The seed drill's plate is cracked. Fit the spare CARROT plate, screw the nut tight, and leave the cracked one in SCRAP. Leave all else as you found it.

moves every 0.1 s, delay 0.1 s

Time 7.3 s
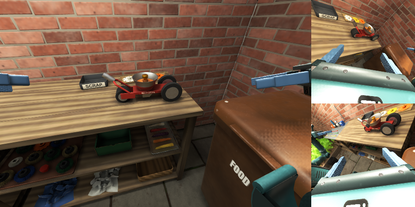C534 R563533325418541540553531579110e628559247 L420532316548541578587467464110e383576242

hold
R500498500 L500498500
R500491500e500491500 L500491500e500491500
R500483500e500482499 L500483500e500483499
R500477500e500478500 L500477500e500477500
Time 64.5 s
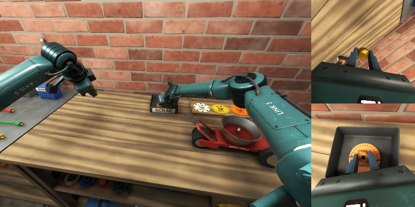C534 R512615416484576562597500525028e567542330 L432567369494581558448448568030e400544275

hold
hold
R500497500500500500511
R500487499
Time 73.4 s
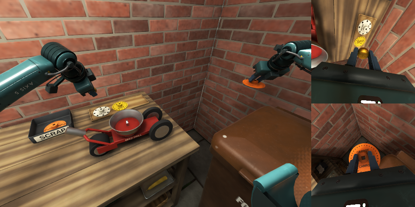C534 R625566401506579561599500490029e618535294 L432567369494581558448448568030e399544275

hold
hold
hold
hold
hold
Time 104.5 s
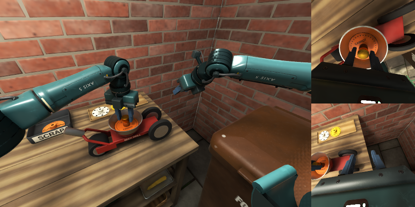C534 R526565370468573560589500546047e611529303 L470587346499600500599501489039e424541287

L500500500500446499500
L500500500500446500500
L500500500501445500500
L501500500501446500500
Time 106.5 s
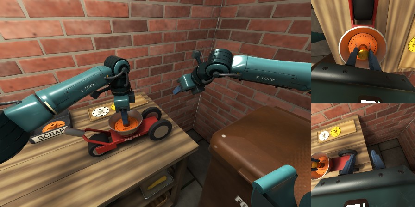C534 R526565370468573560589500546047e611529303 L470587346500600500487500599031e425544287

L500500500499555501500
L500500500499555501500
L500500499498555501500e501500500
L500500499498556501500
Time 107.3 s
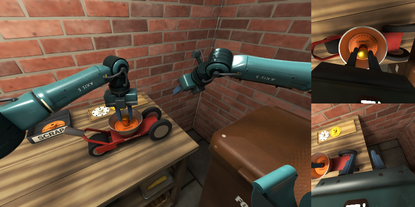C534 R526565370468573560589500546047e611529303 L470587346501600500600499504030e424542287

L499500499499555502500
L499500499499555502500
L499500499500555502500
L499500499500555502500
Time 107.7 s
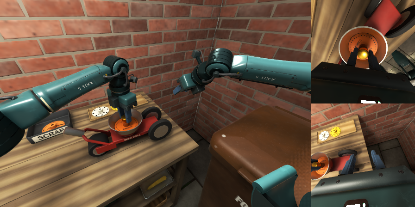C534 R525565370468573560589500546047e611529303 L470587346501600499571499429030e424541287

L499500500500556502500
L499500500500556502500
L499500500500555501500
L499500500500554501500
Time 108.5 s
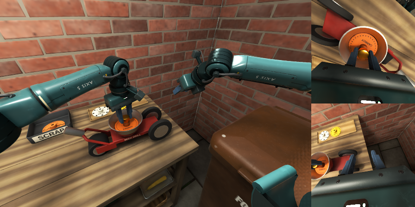C534 R526565370468573560589500546047e611529304 L470587346501600500423501436030e424539287

L499500500499556502500
L499500501499555502500
L499500501499555502500
L499500501500551502500
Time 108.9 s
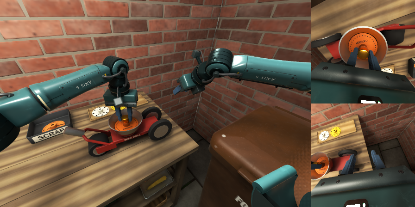C534 R526565370468573560589500546047e611529304 L470587346501600500401501514030e423539287

L499500501500532502500
hold
L500500501501502502500
hold
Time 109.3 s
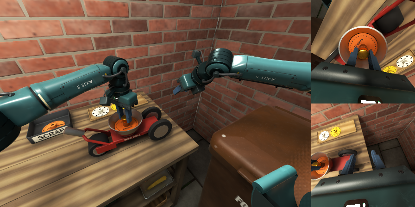C534 R526565370468573560589500546047e611529304 L470587346501600499414502550030e424539287

L500500501501498501510
L500500501501491501509
L500500500501480501500
L500500500501465501500
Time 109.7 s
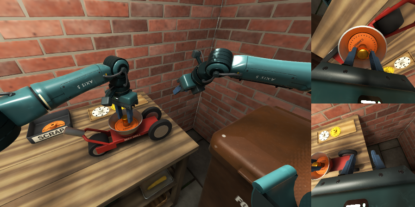C534 R526565370468573560589500546047e611529303 L470587346500600499409501542039e424538287

L500500500501453500500e501504501
L500501500501447499500
L500501499501446499500
L500500500501446500500
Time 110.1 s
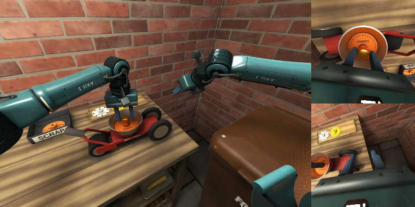C534 R526566370468573560589500546047e611529304 L470587346500600500404500473039e424540287

L500500500500445500500
L500500500500445499500
L500500500501445499500
L500500500501446500500
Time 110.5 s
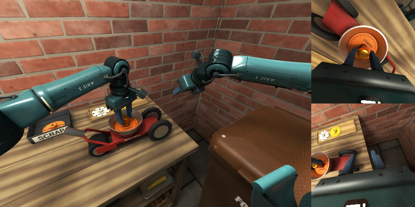C534 R526566370468573560589500546047e611529304 L470587346500600499454499411039e424540287

L500500500501446500500
L500500500501446499500
L500500500501446499500
L500500500501445500500
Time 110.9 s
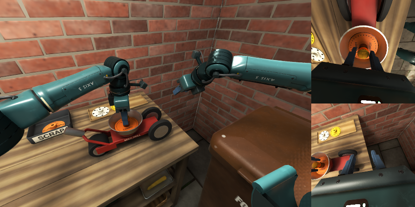C534 R526566370468573560589500546047e611529304 L470587346500600500533500406039e424541287

L501500500501445500500
L501500500501446499500e500505501
L500500500501446499500
L499500500501446500500
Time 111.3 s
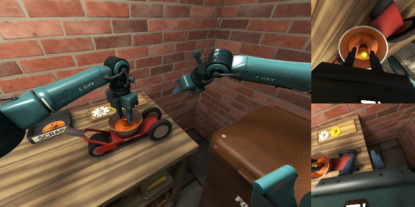C534 R526565370468573560589500546047e611529304 L470587346500600500591500459039e424541287

L500500500501445500500
L500500499501445499500
L500500500500446499500
L500500500500446499500
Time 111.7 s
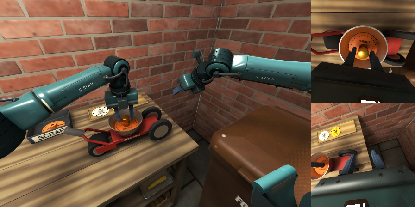C534 R526565370468573560589500546047e611529303 L470587346500600500592500539039e424542287

L501500500501446500500
L500500500501446500500
L500500500501445500500e503506501
L500500500501445499500
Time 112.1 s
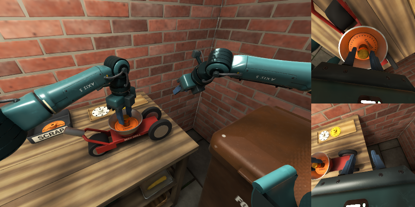C534 R526565370468573560589500546047e611529304 L470587346500600500534500594039e425543287

L500500500501446499500
L500501500500446500500
L500500500500449500500
L500500500501468500500
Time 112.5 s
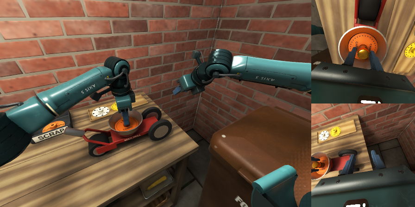C534 R526566370468573560589500546047e611529304 L470587346499600499455500589039e425545288

hold
hold
hold
L500500500500505500461
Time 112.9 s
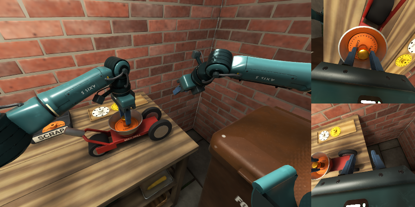C534 R526566370468573560589500546047e611529304 L470587346499600500439500580039e425546287

L500500500499512500500
L500500500499529500500
L500500500499546500500
L500500500500553500500
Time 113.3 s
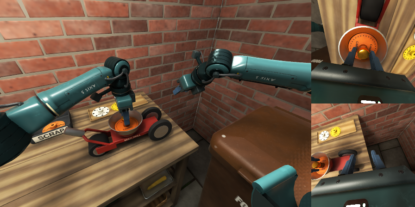C534 R526566370468573560589500546047e611529303 L470587346500600499467501595039e425545288

L500500500500555500500
L500500500499555501500
L500500500499555501500
L500500500499555501500
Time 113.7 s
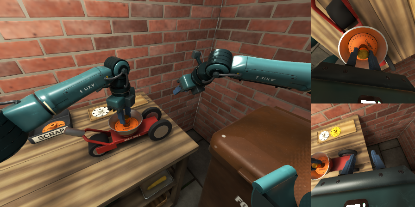C534 R526566370468573560589500546047e611529304 L470587346500600500547500588030e425544287

L500500500498556501500
L500500499498555501500
L500500499499555502500
L500500499499556502500
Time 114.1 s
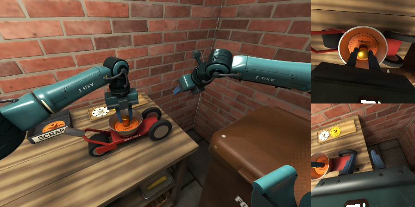C534 R526566370468573560589500546047e611529303 L470587346501600500597499525030e424543287

L500500499499555502500
L499500499499555502500
L499500500499555502500
L499500500499556502500
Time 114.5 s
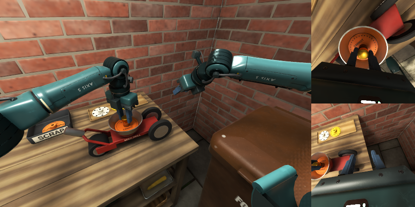C534 R526566370468573560589500546047e611529303 L470588346501600500584499445030e424541287

L499500500500555502500
L499500500500555502500
L499500500500555501500e500503501
L499500500500555501500
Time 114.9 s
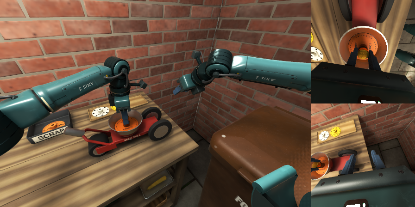C534 R525566370468573560589500546047e611529303 L470588346500600499516499401030e424540287

L499500500500555501500
L499500500499555501500
L499500500499555501500
L499500500499556501500
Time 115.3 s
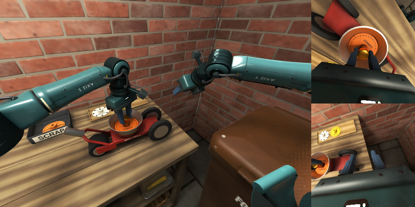C534 R525566370468573560589500546047e611529304 L470588346500600500438500422030e424541287

L499500500499555502500
L499500500499555502500
L499500500499555502500
L499500500499555502500
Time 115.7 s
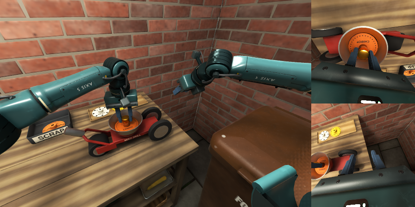C534 R526566370468573560589500546047e611529304 L470588346501600500400501493030e423540287

L499500500499552502500
L499500500499532502500
L499500500500512502500
hold
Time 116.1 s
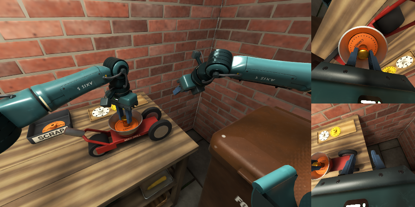C534 R526566370468573560589500546047e611529304 L470588346501600499414502550030e424540287

hold
L500500500501491502510
L500500500501480502509
L500500500501466501500
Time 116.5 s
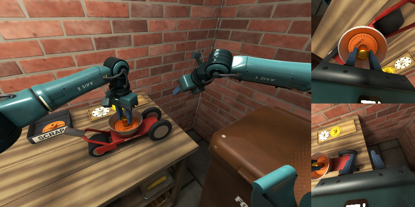C534 R526566370468573560589500546047e611529304 L470588346500600499409501542038e424540287

L500499500501454500500
L500500500501449499500
L500500500501448499500
L500500500501447500500
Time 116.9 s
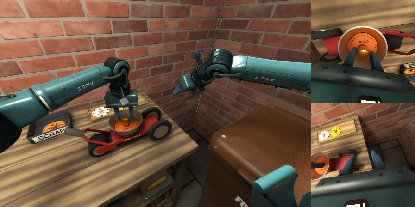C534 R526566370468573560589500546047e611529304 L470588346500600500403500476039e424539287

L500500500501448500500
L500500500501448499500e500505501
L500500500501447499500
L500501500500447499500
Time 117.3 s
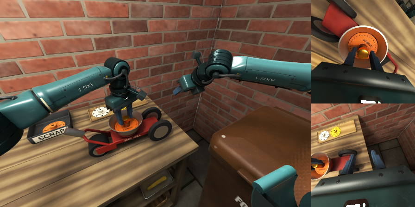C534 R525566370468573560589500546047e611530304 L470588346500600500449500414039e424541287

L501500500500448499500
L500500500501448500500
L500500500501448500500
L500500500501447499500
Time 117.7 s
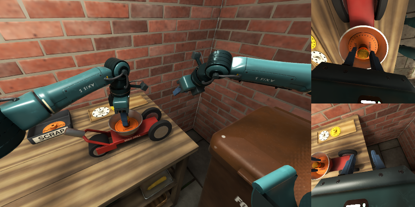C534 R526566370468573560589500546047e611529304 L470588346500600500525500403039e424542287

L500500500501448499500
L500500500501448500500
L500500500501451500500
L500500500500469500500
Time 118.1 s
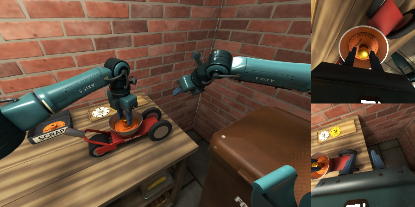C534 R526566370468573560589500546047e611529304 L470588346500600500586500449039e424542287

L500500500500489500500
hold
hold
L500500500500505500461
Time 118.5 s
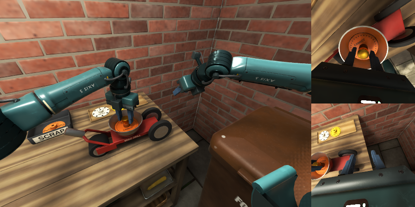C534 R526566370468573560589500546047e611529304 L470588346499600500594500466039e424542287

L500500500500512500500
L500500500499527500500
L500500500499543500500
L500500500499550500500
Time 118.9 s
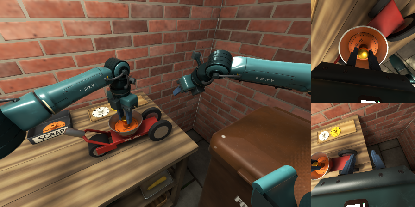C534 R526566370468573560589500546047e611529304 L470588346500600500580500440030e424542287

L500500500499552500500
L500500500499552501500
L500500500499551501500
L500500500499551501500
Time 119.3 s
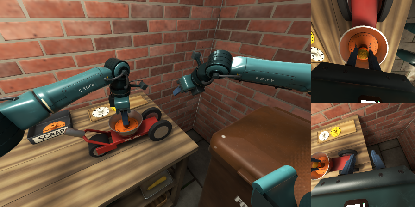C534 R526566370468573560589500546047e611529304 L470588346499600500515500401030e424541287

L500500500498552500500
L500500500498552501500e502503501
L500500500498551501500
L500500500498551501500
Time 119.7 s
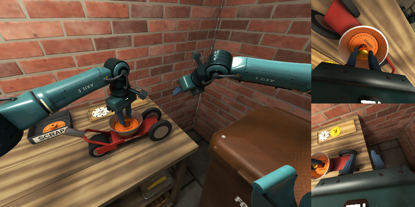C534 R526566370468573560589500546047e611529304 L470588346500600501441501419030e424541287

L499500500498551502500
L499500500499545502500
L499500500499538502500
L499500500499531502500
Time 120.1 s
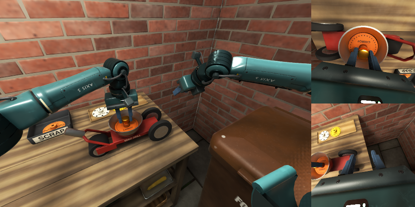C534 R526566370468573560589500546047e611529304 L470588346501600500403501477030e423541287

L499500500499525502500
L499500500500519502500
L499500500500514502500
L499500500500508502500
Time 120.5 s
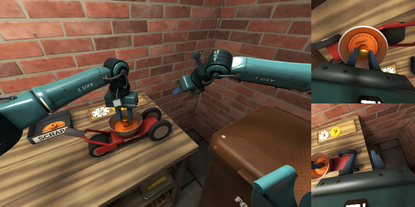C534 R526566370468573560589500546047e611529304 L470588346501600500401501511030e424541287

hold
hold
L499500500500502501500
L499500500500506501500
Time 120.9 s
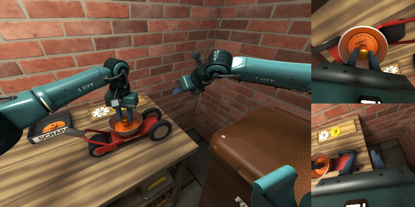C534 R526566370468573560589500546047e611529304 L470588346501600499401501516030e424541287

L499500500500515502500
L499500500500521502500
L499500500500519502500
L499500500500513501500
